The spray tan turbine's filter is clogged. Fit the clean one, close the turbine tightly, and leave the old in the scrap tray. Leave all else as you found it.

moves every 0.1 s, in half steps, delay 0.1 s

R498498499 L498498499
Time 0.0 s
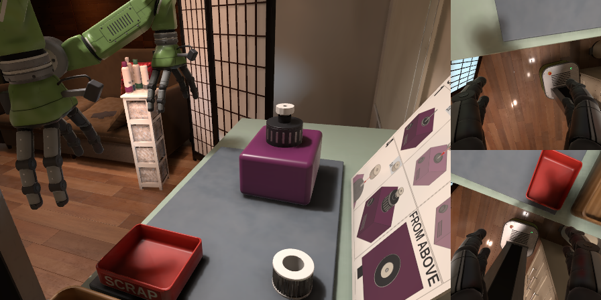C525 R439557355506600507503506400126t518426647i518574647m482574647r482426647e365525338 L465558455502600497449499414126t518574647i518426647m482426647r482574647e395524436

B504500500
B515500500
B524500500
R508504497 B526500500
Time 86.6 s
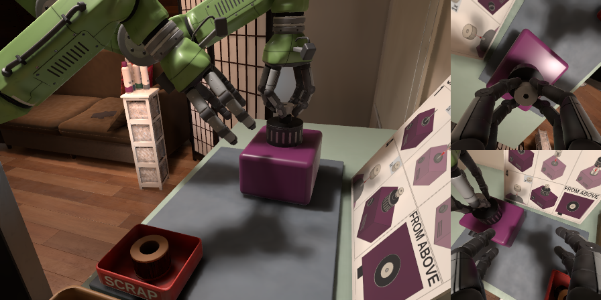C525 R506544371563577504506500400100t518442646i518558647m482558647r482442647e401531346 L533550403499600500401499487011t519513646i518485647m482486646r482515646e462514416

L496496500500614500500t499484492i500526487m500522489r500476488
L496496500500616500500
L496496500500616500500i500525488m500522490
L496496500500614500500
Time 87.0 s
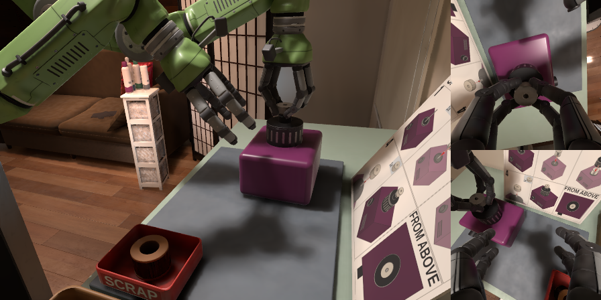C525 R506544371563577504506500400100t518442646i518558647m482558647r482442647e401531346 L533551403499600500427500568011t519512646i518485647m482486646r482514646e461512416

L496496500500614500500
L496496500500616500500
L496496500500616500500
L496496498500614500500
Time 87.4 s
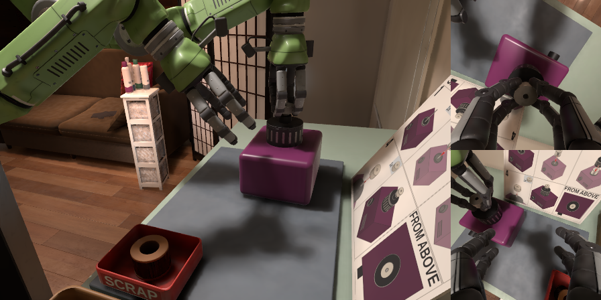C525 R506544371563577504506500400100t518442646i518558647m482558647r482442647e401531346 L533551403500600500505500600010t519512646i518485647m482486646r482514646e460509416

L496496500500614500500
L496496500500614500500
L496496500500616500500
L496496500500616500500t499485493i500526487
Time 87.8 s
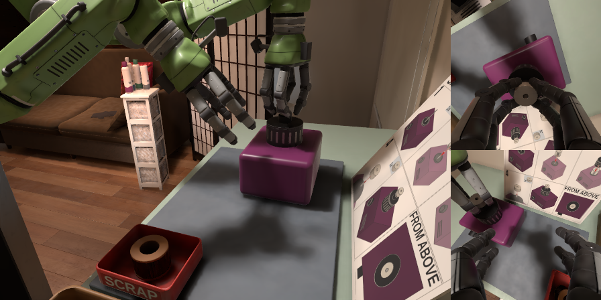C525 R506544371563577504506500400100t518442646i518558647m482558647r482442647e401531346 L533551403499600500580500560010t519512646i518485647m482486646r482514646e459505416

L496496500500616500500
L496496500498614499500
L496496500498614499500
L496496500501614498500
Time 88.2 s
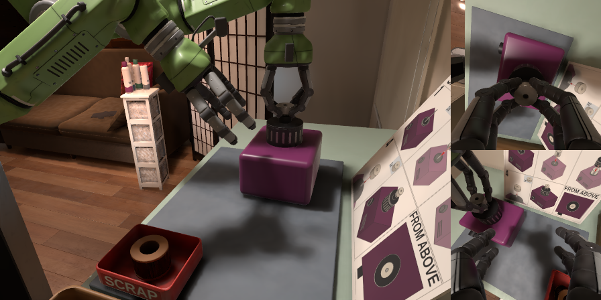C525 R506544371563577504506500400100t518442646i518558647m482558647r482442647e401531346 L533551403499600500597501476010t519512646i518486646m482487646r482514646e458501417

L496496500501616498500
L496496500500616500500e501490498
L496496500500614500500e503500499
L496496500500614500500e503502499
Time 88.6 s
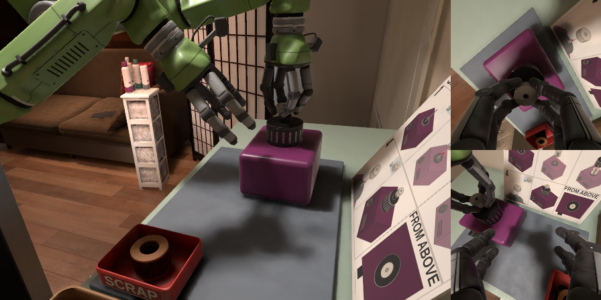C525 R506544371563577504506500400100t518442646i518558647m482558647r482442647e401531346 L533551403500600500543500410010t519512646i518486646m482487646r482514646e457498417

L496496500500614500500e503498499
L496496500500614500500i501525488m501521490r501477489
Re503496499 L496496500500590500500e504494500
L496496500500542500500
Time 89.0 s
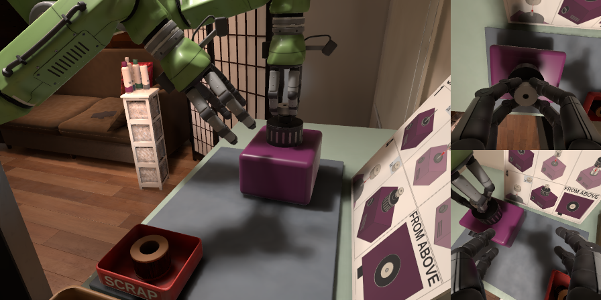C525 R506544371563577504506500400100t518442646i518558647m482558647r482442647e401531346 L533551403500600500459500409010t519512646i518486646m482487646r482514646e457497417

L496496500500510500500
Lt499487494i501523489m501519491r501479490
Lt499485493i501525488m501521490r501476488
Lt499492497i500513495m500511496r500487495
Lt500499500i500501500m500501500r500499500
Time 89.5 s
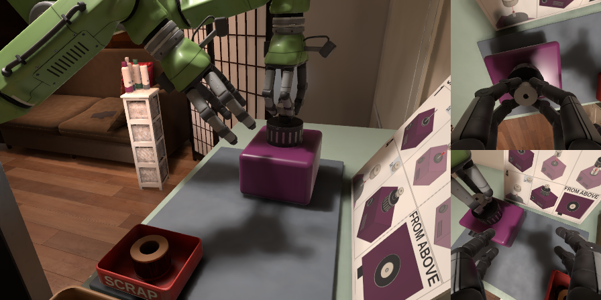C525 R506544371563577504506500400100t518442646i518558647m482558647r482442647e401531346 L533551403500600500443500418011t519512646i518486646m482487646r482514646e457497417

Lt500501500i500499500m500499500r500501500
Lt500501500i500499500m500499500r500501500
Lt500501499i500499499m500499499r500501499
Lt500502499i500498499m500498499r500502499
Lt499510500i500492500m500491500r500509500
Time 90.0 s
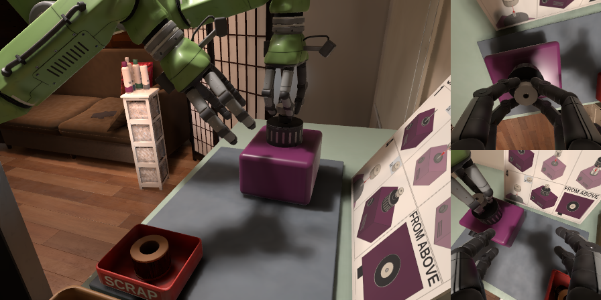C525 R506544371563577504506500400100t518442646i518558647m482558647r482442647e401531346 L533551403500600500443500418016t520515646i518483647m482484646r482517646e457497417

Lt499511500i500491500m500489500r500510500
Lt499508500i500494500m500493501r500506500
Lt500502500i500498500m500498501r500501500
L496498498500474500500t500499500
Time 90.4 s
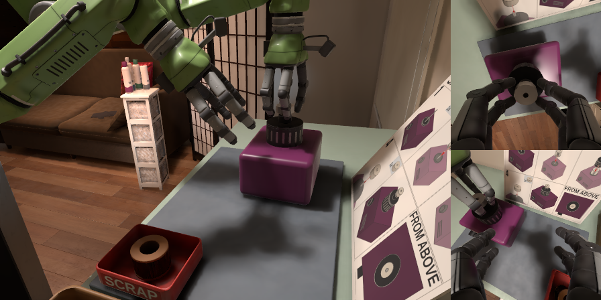C525 R506544371563577504506500400100t518442646i518558647m482558647r482442647e401531346 L533550403500600500443500418035t519526646i518475647m482475646r482525646e457497417

L496498498500428500500i500501500m500501500
L496498498500396500500
L498498499500386500500
L496498498500386500500
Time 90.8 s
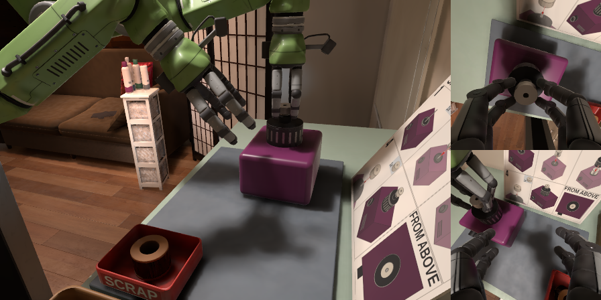C525 R506544371563577504506500400100t518442646i518558647m482558647r482442647e401531346 L533550403500600500497500400033t519525646i518475647m482475647r482524646e458500417

L496498500501386498500
L496498500501386498500
L496498498500384500500
L498498499500384500500
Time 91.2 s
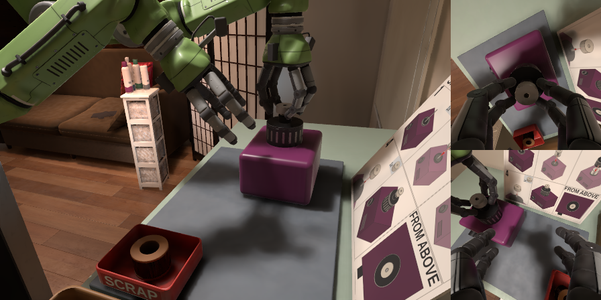C525 R506544371563577504506500400100t518442646i518558647m482558647r482442647e401531346 L533550403500600500575500434033t519525646i518476647m482475647r482524646e458505417

L498500499500386500500
L496498498500386500500
L496496498500386500500
L496498498500384500500
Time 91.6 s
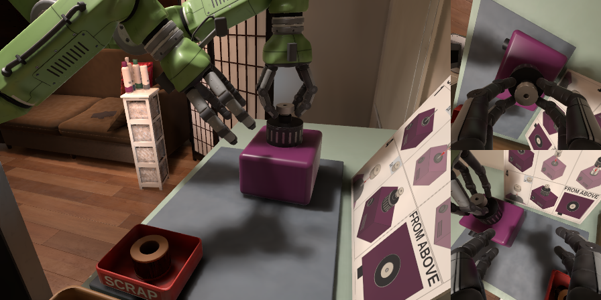C525 R506544371563577504506500400100t518442646i518558647m482558647r482442647e401531346 L533550403500600500599500516033t519525646i518476647m482475647r482524646e459509416

L496498498500384500500
L496498498500386500500
L496498500500386500500
L497496501500386500500e506498501
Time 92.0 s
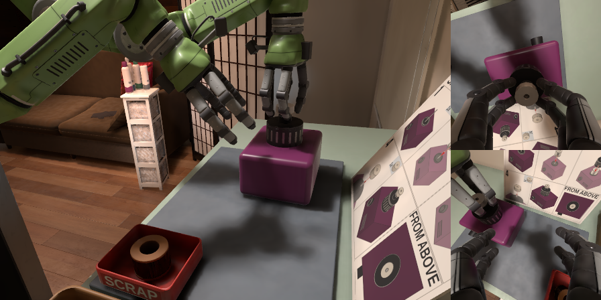C525 R506544371563577504506500400100t518442646i518558647m482558647r482442647e401531346 L533551403500600500551500586033t519525646i518476647m482475647r482524646e460512416

L497498501500386500500
L496498498500386500500
L496498498500384500500
L496496498500384500500
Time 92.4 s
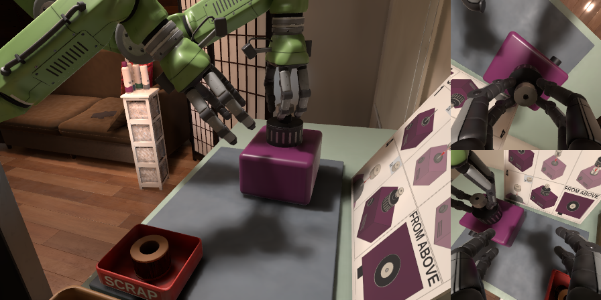C525 R506544371563577504506500400100t518442646i518558647m482558647r482442647e401530346 L533551403500600500467500594033t519525646i518476647m482475647r482524646e461513416

L496498500500386500500
L496498500500386500500
L496496500500384500500
L496496500500386500500
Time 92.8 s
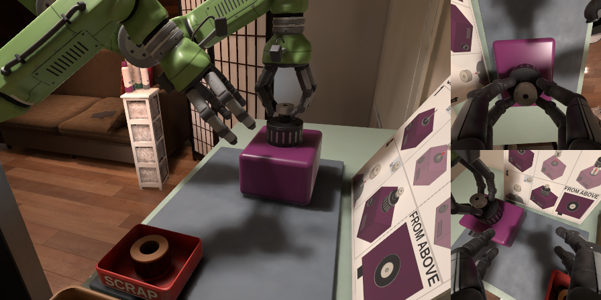C525 R506544371563577504506500400100t518442646i518558647m482558647r482442647e401530346 L533551403500600500406500534033t519525646i518476647m482475647r482524646e462515416

L496496500501386498500
L496496498501386498500
L495498498500384500500
L494498499500412500500
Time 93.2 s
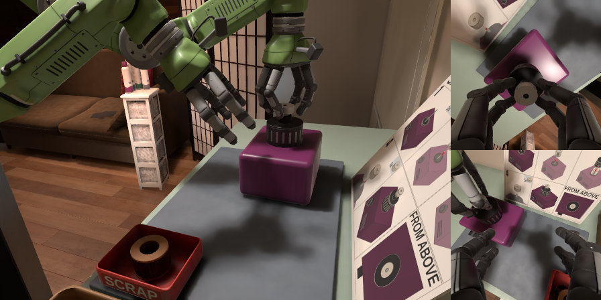C525 R506544371563577504506500400100t518442646i518558647m482558647r482442647e401530346 L533551403500600500414500449033t519525646i518476647m482475647r482524646e462516416

L496498500500458500500
Le496488500
hold
hold
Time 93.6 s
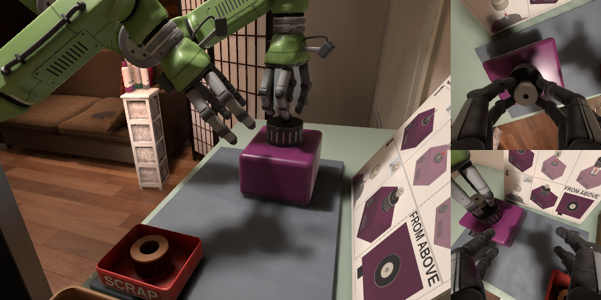C525 R506544371563577504506500400100t518442646i518558647m482558647r482442647e401530346 L533551403499600500433500426033t519525646i518476647m482475647r482524646e462515416

Le496494500
hold
hold
hold
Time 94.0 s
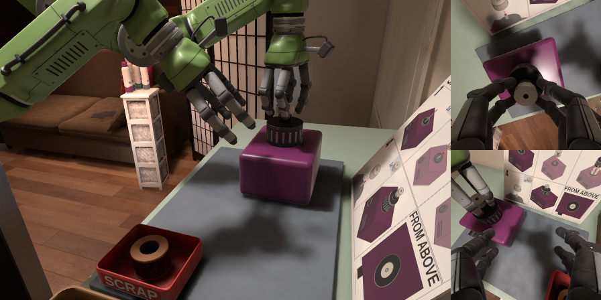C525 R506544371563577504506500400100t518442646i518558647m482558647r482442647e401530346 L533551403500600500432500426033t519525646i518476647m482475647r482524646e462515416

Lt500496500i500505500m500505500r500496500
hold
Lt500496500i500505500m500505500r500496500
Lt500496500i500505500m500505500r500496500
Lt500496500i500505500m500505500r500496500
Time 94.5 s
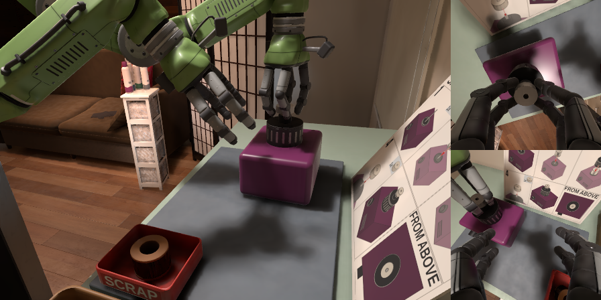C525 R506544371563577504506500400100t518442646i518558647m482558647r482442647e401530346 L533551403500600500432500426023t519520646i518481647m482481647r482520646e462515416

Lt500496500i500505500m500505500r500496500
Lt500496500i500500499m500501500r500496500
Lt500498499i500506498m500505498r500496499
Lt500492497i500515494m500515494r500486495
Lt500486493i500524489m500523489r500478490
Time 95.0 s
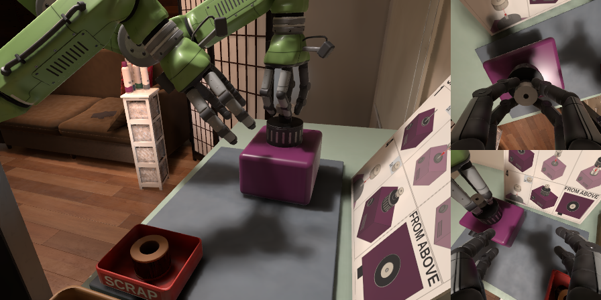C525 R506544371563577504506500400100t518442646i518558647m482558647r482442647e401530346 L533551403500600500432500426018t519516647i518483647m482483647r482517647e462515416

L494496499500526500500t500485493i500525488m500523489r500477489
L495496498500572500500m500521490
L495494498500604500500t499488495i500523490
L495494498500616500500
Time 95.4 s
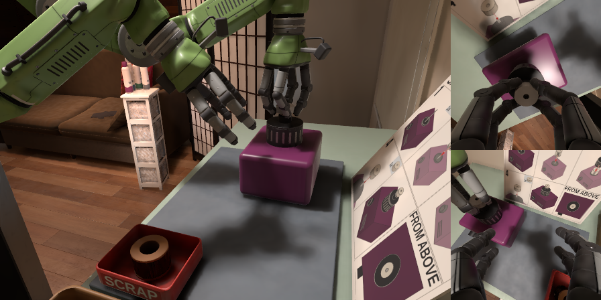C525 R506544371563577504506500400100t518442646i518558647m482558647r482442647e401530346 L533551403499600500416500445011t519513645i518486646m482488645r482515646e461514416

L494496499498616499500
L494494499498616499500
L494494499500616500500
L494494499500616500500
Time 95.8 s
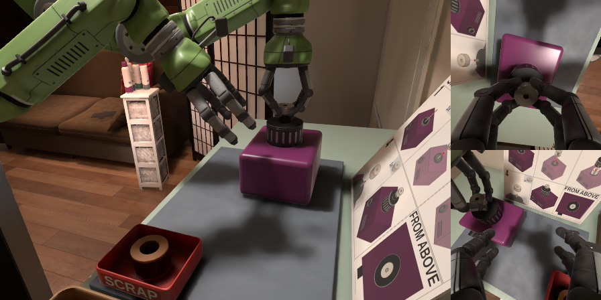C525 R506544371563577504506500400100t518442646i518558647m482558647r482442647e401530346 L533551403500600500405500530012t519513645i518485646m482487645r482515646e461512416

L494496499500614500500
L494494499500614500500
L494494499501616498500
L494496499501616498500
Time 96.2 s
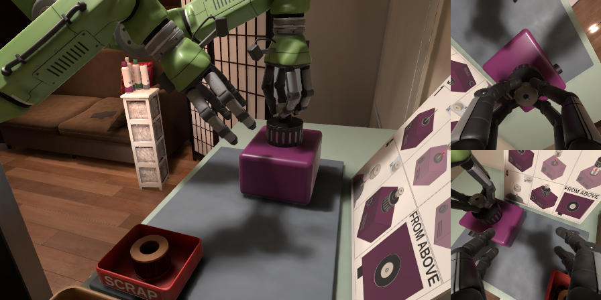C525 R506544371563577504506500400100t518442646i518558647m482558647r482442647e401530346 L533551403500600500462500592011t519513645i518486646m482487645r482515646e460509416

L496496500500614500500
L496496500500614500500
L496494500500616500500
L496494500500616500500
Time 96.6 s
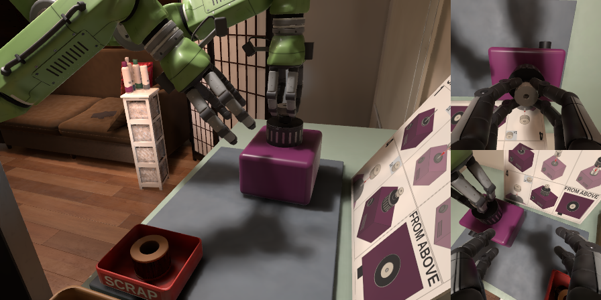C525 R506544371563577504506500400100t518442646i518558647m482558647r482442647e401530346 L533551403500600500547500588011t519513645i518486646m482488645r482515646e459506417

L496496500500614500500
L496496500501614498500
L496496500501616498500
L496496500500616500500i500523489m501519491
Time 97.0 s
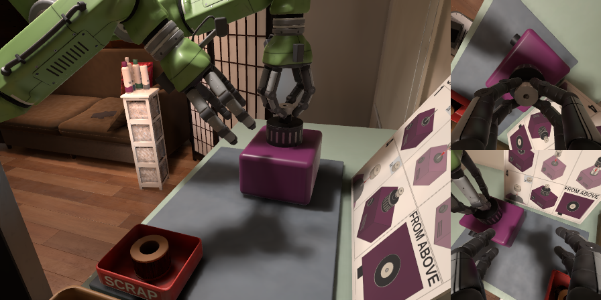C525 R506544371563577504506500400100t518442646i518558647m482558647r482442647e401530346 L533551403500600500598500520011t519513645i518486646m482488645r482515646e458502417

L496496500500616500500
L496496498500614500500e504490502
L496494498500614500500
L496494498500616500500e501492498
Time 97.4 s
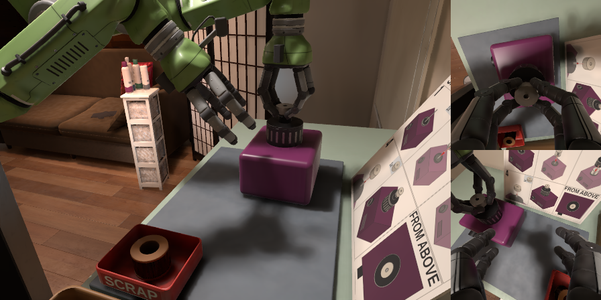C525 R506544371563577504506500400100t518442646i518558647m482558647r482442647e401531346 L533551403500600500578500438011t519513645i518486646m482488645r482515646e457499417

L496496498498616499500e501500498
L496494498498614499500e503498499
L496494498500614500500e503498499
L495496498500616500500
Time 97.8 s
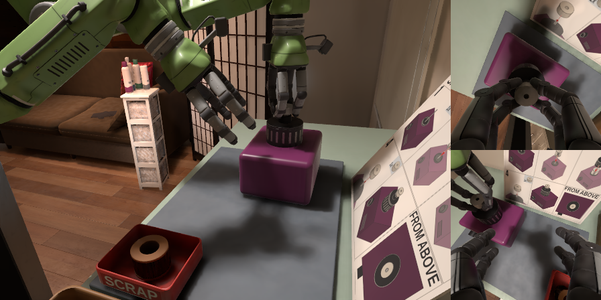C525 R506544371563577504506500400100t518442646i518558647m482558647r482442647e401531346 L533551403500600500502500400011t519513645i518486646m482488645r482515646e457498417

L495496498500590500500
L495494498500542500500i501523489m501519492r501477489
hold
hold
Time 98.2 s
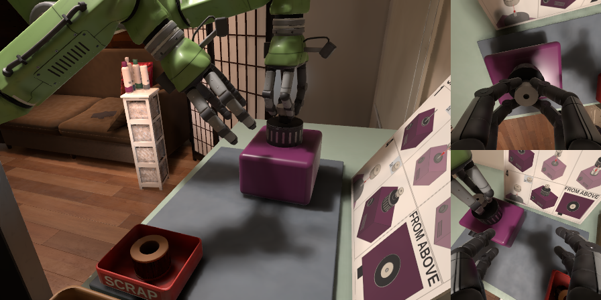C525 R506544371563577504506500400100t518442646i518558647m482558647r482442647e401531346 L533551403500600500443500418011t519513645i518486646m482488645r482515646e457497417

Lt499491496i501517492m501515493r501482492
Lt500497499i500506498m500505498r500494498
Lt500501500i500499500m500499500r500501500
Lt500501500m500499500r500501500
Lt500502500i500499500m500499500r500502500
Lt500502500i500499500m500499500r500502500
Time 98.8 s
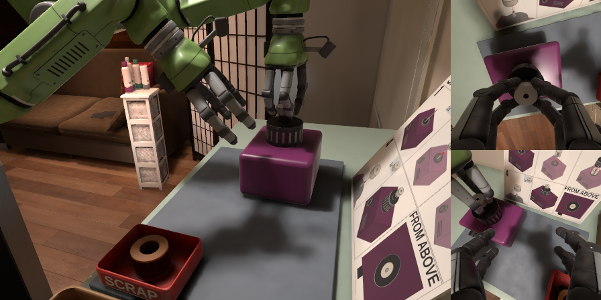C525 R506544371563577504506500400100t518442646i518558647m482558647r482442647e401531346 L533551403500600500443500418015t519515646i518483647m482485646r482517646e457497417

Lt500506500i500495500m500494500r500506500
Lt499508500i500492499m500491499r500506500
Lt499506501m500491500
Li500497500m500495500
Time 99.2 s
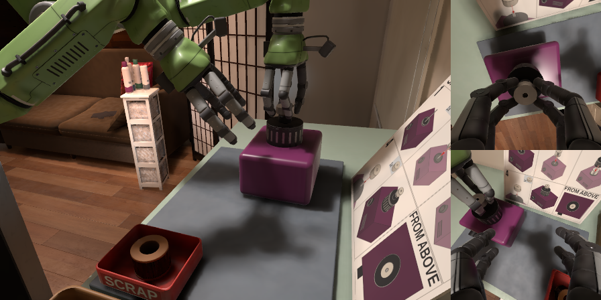C525 R506544371563577504506500400100t518442646i518558647m482558647r482442647e401531346 L533551403500600500443500418026t519521646i518479646m482480646r482522646e457496417

L497500501500494500500m500499501
L497500501500458500500
L496498500500420500500
L496496498500404500500
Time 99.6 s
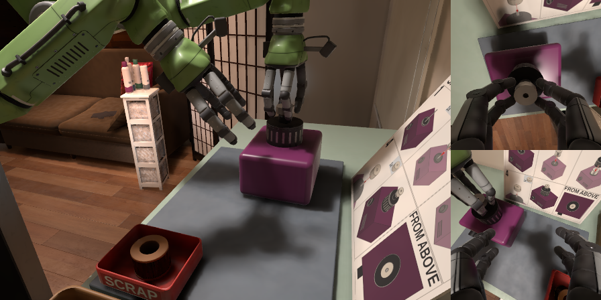C525 R506544371563577504506500400100t518442646i518558647m482558647r482442647e401531346 L533551403500600500455500411032t518524647i518475646m482475647r482524646e457497417

L496498498500400500500r500501501
L496498498501398498500t500501500
L496498498500400500500
L496498498500402500500
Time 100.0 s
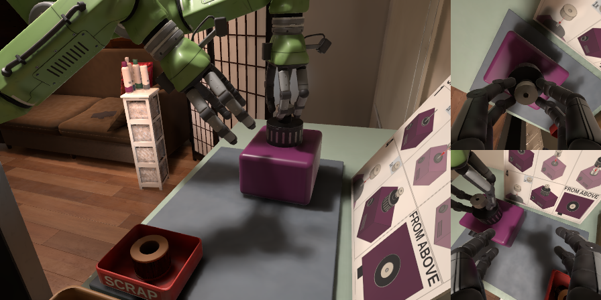C525 R506544371563577504506500400100t518442646i518558647m482558647r482442647e401531346 L533551403500600500528500404032t518524647i518475646m482475647r482525647e457502417

L497496501500400500500
L496498500502400501500
L496498498502400501500
L496498498500400500500
